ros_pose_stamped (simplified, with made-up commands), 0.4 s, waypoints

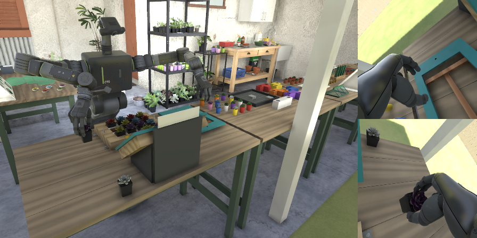R 551 -329 146, 1 0 -100, 72 -69 1, 51, tips 15 13 124, 24 79 125, 6 79 125, -10 42 57, -22 41 52. L 550 379 163, 0 0 -100, -100 0 0, 57, tips 15 -11 124, 23 -83 125, 6 -82 125, -10 -40 66, -21 -39 60. Base. Camera 1520 -559 627, -72 56 -41, 61 80 3
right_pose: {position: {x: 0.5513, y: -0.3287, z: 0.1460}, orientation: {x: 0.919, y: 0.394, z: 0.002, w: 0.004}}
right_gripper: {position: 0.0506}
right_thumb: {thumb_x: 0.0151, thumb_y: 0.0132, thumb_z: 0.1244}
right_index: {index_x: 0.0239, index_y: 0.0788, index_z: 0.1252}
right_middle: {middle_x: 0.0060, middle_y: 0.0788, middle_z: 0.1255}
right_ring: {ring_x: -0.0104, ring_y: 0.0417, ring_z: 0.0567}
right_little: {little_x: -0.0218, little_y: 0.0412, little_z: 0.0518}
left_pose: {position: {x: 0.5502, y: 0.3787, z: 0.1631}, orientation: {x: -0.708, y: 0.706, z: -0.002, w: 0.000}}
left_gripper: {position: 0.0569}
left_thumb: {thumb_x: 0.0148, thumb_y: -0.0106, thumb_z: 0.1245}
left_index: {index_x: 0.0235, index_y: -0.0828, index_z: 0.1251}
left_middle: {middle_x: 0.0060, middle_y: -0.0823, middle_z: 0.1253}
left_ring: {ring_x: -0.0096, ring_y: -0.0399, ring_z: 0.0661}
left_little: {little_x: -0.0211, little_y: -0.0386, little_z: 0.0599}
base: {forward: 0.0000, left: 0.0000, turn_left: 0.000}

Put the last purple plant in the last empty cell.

right_pose: {position: {x: 0.4941, y: -0.2424, z: 0.1452}, orientation: {x: 0.921, y: 0.390, z: 0.003, w: -0.001}}
right_gripper: {position: 0.0356}
right_thumb: {thumb_x: 0.0152, thumb_y: 0.0256, thumb_z: 0.1233}
right_index: {index_x: 0.0231, index_y: 0.0727, index_z: 0.1245}
right_middle: {middle_x: 0.0062, middle_y: 0.0720, middle_z: 0.1243}
right_ring: {ring_x: -0.0106, ring_y: 0.0419, ring_z: 0.0565}
right_little: {little_x: -0.0217, little_y: 0.0421, little_z: 0.0508}
left_pose: {position: {x: 0.5500, y: 0.3786, z: 0.1630}, orientation: {x: -0.708, y: 0.706, z: -0.002, w: 0.001}}
left_gripper: {position: 0.0570}
left_thumb: {thumb_x: 0.0147, thumb_y: -0.0109, thumb_z: 0.1245}
left_index: {index_x: 0.0234, index_y: -0.0829, index_z: 0.1251}
left_middle: {middle_x: 0.0060, middle_y: -0.0825, middle_z: 0.1253}
left_ring: {ring_x: -0.0097, ring_y: -0.0400, ring_z: 0.0655}
left_little: {little_x: -0.0209, little_y: -0.0386, little_z: 0.0599}
